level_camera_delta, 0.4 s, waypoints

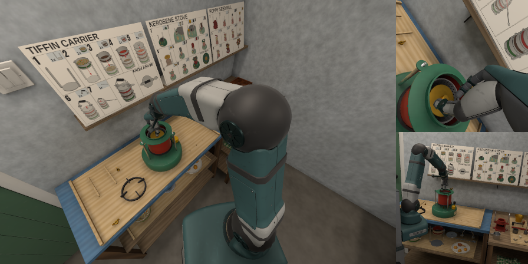R -197 512 478, 15 98 13, -82 5 57, 16, tips 47 25 122, 21 68 126, 7 44 75. Base. Camera 773, 0 75 66, 100 0 0

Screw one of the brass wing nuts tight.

R453499597505473479501t500500500i500501500m500500500 B500500500
